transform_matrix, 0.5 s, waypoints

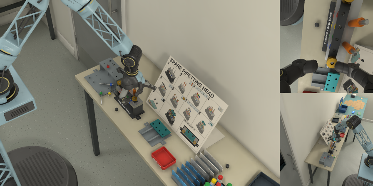R 607 -284 134, 0 0 -100, 99 15 0, 34, tips 0 -30 158, 30 125 157, 0 28 160, -30 124 157. Base. Camera -86 -1351 1509, 39 57 -72, 82 -57 0
matrix: -0.149 0.989 0.000 0.607 0.989 0.149 -0.001 -0.284 -0.001 -0.001 -1.000 0.134; gripper: 0.034; thumb: 0.000 -0.030 0.158; index: 0.030 0.125 0.157; middle: 0.000 0.028 0.160; ring: -0.030 0.124 0.157
base: 0.000 0.000 0.000

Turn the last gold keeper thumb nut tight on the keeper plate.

matrix: -0.447 0.894 0.000 0.621 0.894 0.447 -0.002 -0.284 -0.002 -0.001 -1.000 0.131; gripper: 0.032; thumb: 0.000 -0.028 0.158; middle: 0.000 0.027 0.160; ring: -0.030 0.125 0.157
